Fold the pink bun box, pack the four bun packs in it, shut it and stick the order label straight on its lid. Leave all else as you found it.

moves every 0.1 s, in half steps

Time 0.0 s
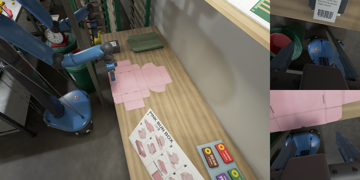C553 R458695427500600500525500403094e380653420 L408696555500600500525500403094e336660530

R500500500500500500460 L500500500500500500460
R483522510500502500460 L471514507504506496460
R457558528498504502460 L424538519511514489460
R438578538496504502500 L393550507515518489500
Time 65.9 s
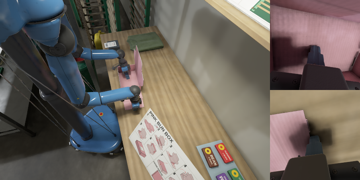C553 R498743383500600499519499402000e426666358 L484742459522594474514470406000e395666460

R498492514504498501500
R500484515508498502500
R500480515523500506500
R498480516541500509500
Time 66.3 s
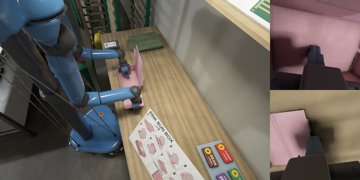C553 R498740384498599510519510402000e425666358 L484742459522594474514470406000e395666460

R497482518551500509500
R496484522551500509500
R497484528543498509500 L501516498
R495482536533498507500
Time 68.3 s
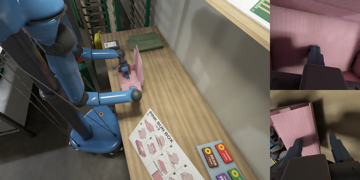C553 R493727411487576564514566426066e424665359 L484742459522594474514470406000e395666460

R499524512
R498514516498500499500
R499508512
hold
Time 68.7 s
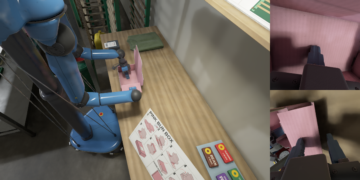C553 R492729413488575564514566426054e425666359 L484742459522594474514470406000e395666460

hold
hold
hold
hold
R498492522496500499496
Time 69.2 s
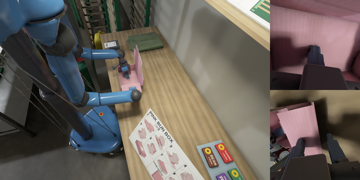C553 R492729413488575564514566426054e425666359 L484742459522594474514470406000e395666460

R495480542490500497500
R494482548488500499500
R494488546488500499500
R496498540484500498500
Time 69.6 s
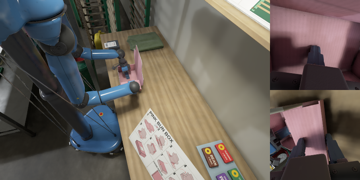C553 R491726423489581558515559420051e425666357 L484742459522594474514470406000e395666460

R497506534478500496500
R498512524469498494500
R500514516460498494495
R502516509455500492500
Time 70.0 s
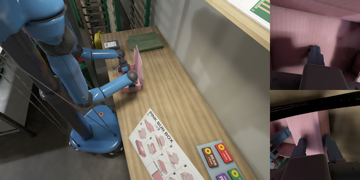C553 R490727428492593537518538409046e431666359 L484742459522594474514470406000e395666460

R501514502453500492491
R503514497456500493500
R505512495463500490490
R510514492477500477500
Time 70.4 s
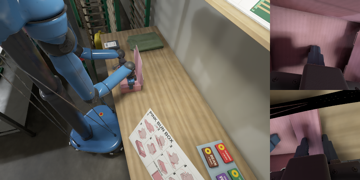C553 R490729427500600504519504402033e438666365 L484742459522594474514470405000e395666460

R514518493491500464500
R519526491500502452500
R521530489506502446504
R523540485508500446500
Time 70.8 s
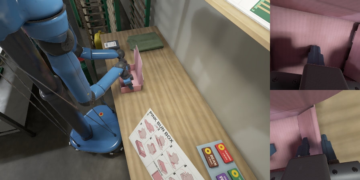C553 R492730427535594501517495402031e432666358 L484742459523594474513470406000e395666460

R524550481506498452497
R520558478492494467500
R512506501499500502500 L510506501499500502500
hold
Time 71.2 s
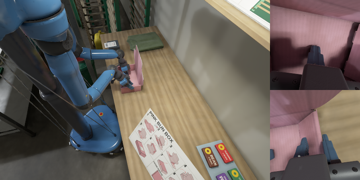C553 R493729427554584501516491402035e431666354 L484742459524593473513470406000e395666460

hold
R502508499502500501490 L502506499
hold
R499508504502500501505
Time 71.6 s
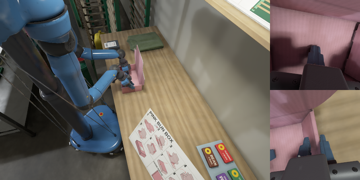C553 R495729426553585503516494401024e431666354 L485742460524594474513470405000e396666460

R499508502502500501514 L501510498
R501508496 L501516498
R500506492 L501518498
R501506488 L500520500
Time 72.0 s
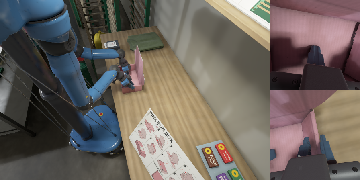C553 R495729426553585504516495401032e430666353 L485742460524593474513470406000e396666460

R504514486499498498500
R504528491495494488500
R504540493490492485500
R503544495484496490500
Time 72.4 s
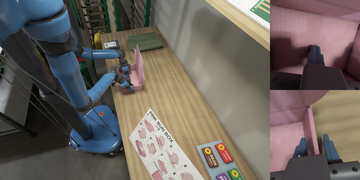C553 R495733425559580504520491402039e430666352 L485742460524593473513469406000e396666460

R503536497485500496500
R502528494
R504518493493502502460
hold
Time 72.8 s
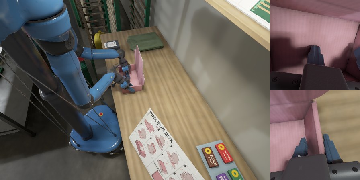C553 R495737426561579500519485403040e432666355 L485742460524593473513469406000e396666460

hold
hold
hold
hold
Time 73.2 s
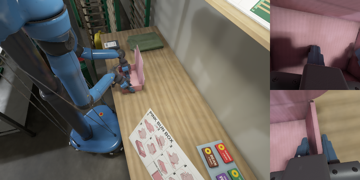C553 R495737426561579502520487403030e431666354 L485742460524593473513469406000e396666460

hold
R503512495499502504500
R502510499505502505500
R501510502509500504500
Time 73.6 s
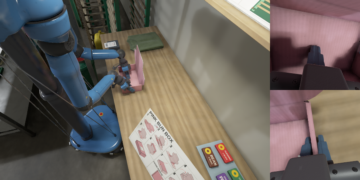C553 R495737424560580505520492402015e430666352 L485742460524593474513470406000e396666460

R502510509511502505500
R502510509511502505500
R502508509514500504500
R502508507510500503500
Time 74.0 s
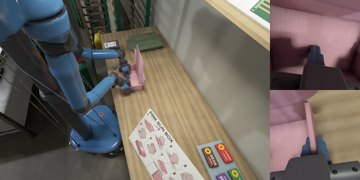C553 R495737425558581513520502402013e428665349 L485742460524593474513470406000e396666460

hold
R503510505496500501500
R502510501486500498500
R502512501480500497500
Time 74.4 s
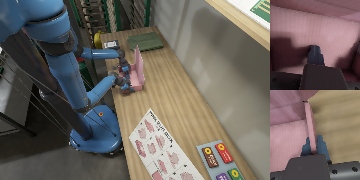C553 R495737425558580511520499402013e429665350 L485742460524593473513470406000e396666460

R502514499478500496500
R502514501484502498500
R503514503490502499500
hold
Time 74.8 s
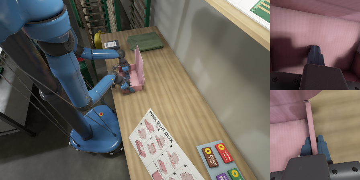C553 R495737424560580505520491402016e430666352 L485742460524593474513470406000e396666460

hold
L497478503502500499500
L494438507507498498500
L497412510508498494500
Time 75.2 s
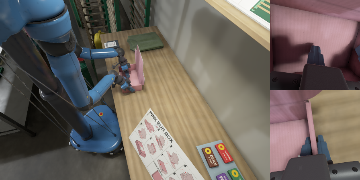C553 R495737425560580504519491402016e430666353 L484735460525594476514472405000e392666460

R501512496 L489410511508496494500
R505512489494498500500 L469422515511492497500
R511510480 L450438518516486500500
R519510468492496500500 L428454522520478501500
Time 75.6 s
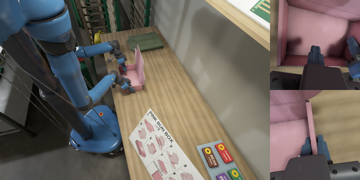C553 R496737425560580505521491403016e430666352 L479720463529595484517479404000e382666458

R525510459492494500500 L410464526523474500500
R527510453494494500500 L402466528525472500500
R524510455494494500500 L407468525525472500500
R520510464492494500500 L442482516515482500500
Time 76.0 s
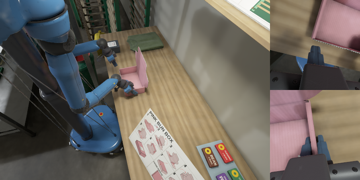C553 R501737417559580509526491404016e426665348 L457711469529595509538497408000e361661457

R515510473492496498519 L482494506506494502500
R511510482
hold
hold
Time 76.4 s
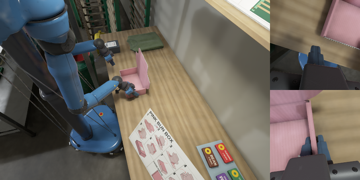C553 R503737414559580509528490404018e424665347 L455710470529595513541500409000e359660457

hold
L500500500
R502504499498502499500
R511504497496512499500
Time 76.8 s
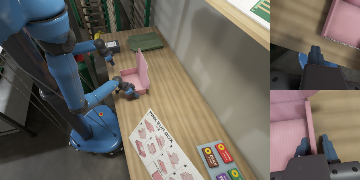C553 R503738413559580507527488404035e425665348 L455710470529595513541500409000e359660457

R518506494495520497500
R517514492495516497500
R509524488496508499500
R507532489
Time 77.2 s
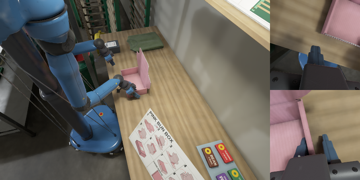C553 R506738413560580499517485403035e427665351 L455710470529595513541500409000e359660457

R507536489
R507540487
R507538487497502495500
R509538488
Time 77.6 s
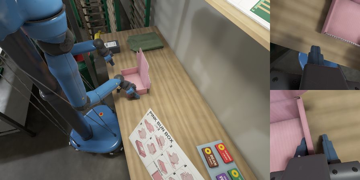C553 R505739413558582499518486403035e428665353 L454710469529595513541500409000e359660457

hold
hold
R511532489
R510518492503500488500
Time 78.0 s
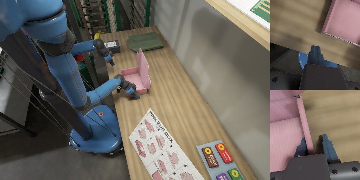C553 R505740413556583499518486403035e428665353 L454710469529595513541500409000e359660457

R507502498507496489500
R506492502510492492500
R503486505512492493500
R501486502508494494500
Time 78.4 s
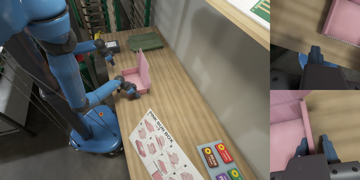C553 R506738414557582506522492403035e425665349 L455710470528595513541500409000e359661457

hold
hold
R499500502
hold
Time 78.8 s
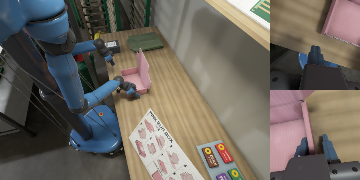C553 R505737414558581509524493403035e424665349 L455710470529595513541500409000e359661457

hold
L498502499
R498500499
L498502499
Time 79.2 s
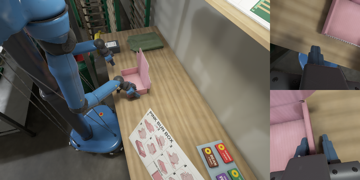C553 R505737414558581509524493403035e424665348 L455710470528595513541500409000e358660457

hold
hold
hold
R509462504502500501500 L515486467488528491500
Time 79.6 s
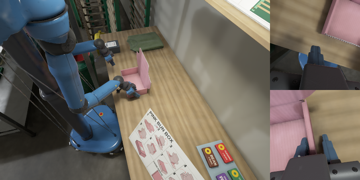C553 R505736414558581509524493403035e424665348 L455710469530595510538498407000e358660457

R516422508504500501540 L531470432476554481500
R513420506505506505540 L533464424474562474500
R508436500503514511540 L527466429477564471500
R500454494501528519537 L523468436481564470500
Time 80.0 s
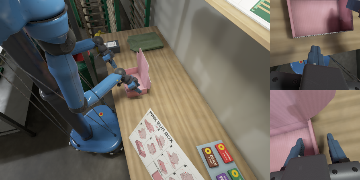C553 R508720415554584507516498401063e424665349 L461702453544587476489479403000e357660454

R490470489498540524500 L517470443484562467500
R481476487495546526500 L509476449485560461500
R475472485495548528500 L498478454486558459500
R469464486495548528500 L485470457487556455500
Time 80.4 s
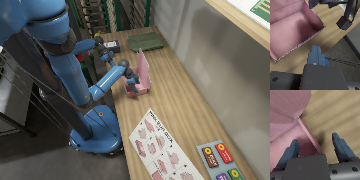C553 R503713412535593489482495402078e430666356 L463697442549569446442480421000e358660450

R466462487493544525500 L474462456486552451500
R477476492494526515500 L466450458483546448500
R492492498497510505500 L459442460481540447500
R498500499 L474460474488524466500
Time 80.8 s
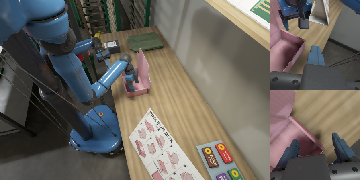C553 R499709410524595481467490406078e434666361 L455686433549542423416499446000e356658442

hold
L501498498
hold
hold
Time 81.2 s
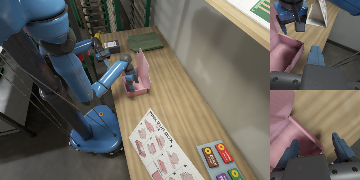C553 R499709410524595481467490406078e434666361 L455685433549540423415500447000e355657441

B499498504
B497493512
B494487520
B492482528
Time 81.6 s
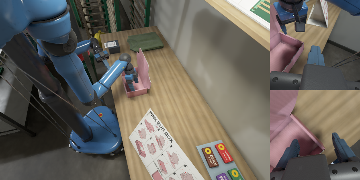C553 R499709411525595482471490405078e435666359 L453685432552540425418500443000e354657437

B490477535
B489472542
B487468549
B486464555
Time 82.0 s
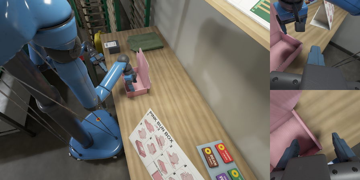C553 R497709411527595486485490402078e441666352 L449685425562540433426500432000e351657418

B485461560
B484458564
B484456567
B483454570
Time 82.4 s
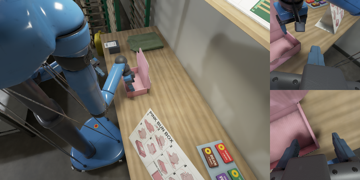C553 R495709412530595492505490401078e452666343 L445685416574540447442500419000e350657390

B483454571
B482453572
B483453572
B483454570
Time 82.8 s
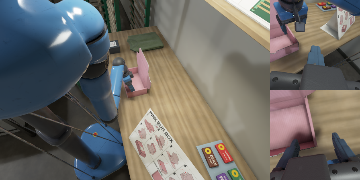C553 R493709412531595499527490404078e466666335 L444685404584540464461500408000e356657358

B483456568
B484458565
B485461560
B486464556
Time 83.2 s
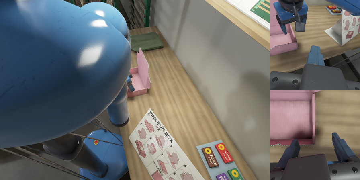C553 R491709411530595504543490410078e480666331 L444685396589541480478500403000e368657332

B487467550
B489471544
B490477537
B492482529
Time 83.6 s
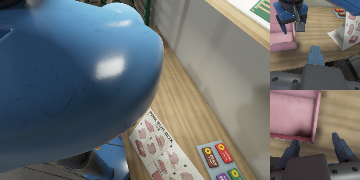C553 R490709411529595509556490418078e490666330 L446685388591541493492500400000e378657315

B494487521
B496491513
hold
hold
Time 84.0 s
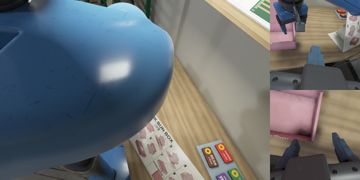C553 R490709411529595510559490420078e493666329 L446685387591541496496500400000e383657310

hold
L498500501
hold
hold
